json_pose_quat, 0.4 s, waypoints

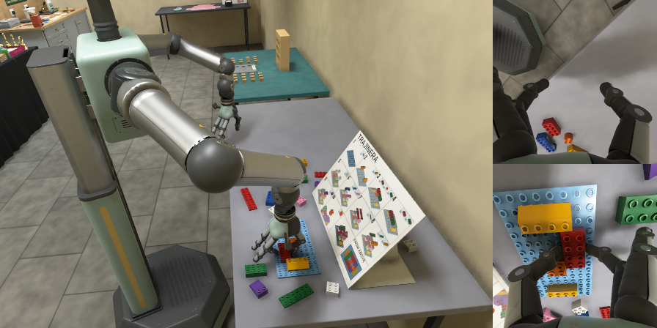R 368 -458 776, -1 1 -100, -95 32 1, 32, tips 0 -26 143, 23 90 140, 0 23 145, -23 90 140. L 475 259 820, 0 1 -100, 92 39 1, 76, tips 0 48 145, 23 -102 129, 0 -46 146, -23 -101 131. Base. Camera 38 -1030 1558, 30 77 -57, 91 -40 -6
{"right": {"position": [0.368, -0.458, 0.776], "rotation": [0.000, -0.584, 0.812, 0.005], "gripper": 0.032, "thumb": [0.000, -0.026, 0.143], "index": [0.023, 0.090, 0.140], "middle": [0.000, 0.023, 0.145], "ring": [-0.023, 0.090, 0.140]}, "left": {"position": [0.475, 0.259, 0.820], "rotation": [0.002, -0.550, -0.835, -0.004], "gripper": 0.076, "thumb": [0.000, 0.048, 0.145], "index": [0.023, -0.102, 0.129], "middle": [0.000, -0.046, 0.146], "ring": [-0.023, -0.101, 0.131]}, "base": [0.000, 0.000, 0.000]}

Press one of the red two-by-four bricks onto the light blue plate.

{"right": {"position": [0.367, -0.458, 0.784], "gripper": 0.040, "thumb": [0.000, -0.030, 0.143], "index": [0.023, 0.094, 0.137], "middle": [0.000, 0.028, 0.145], "ring": [-0.023, 0.094, 0.137]}, "left": {"index": [0.023, -0.102, 0.130], "middle": [0.000, -0.047, 0.146], "ring": [-0.023, -0.104, 0.128]}}
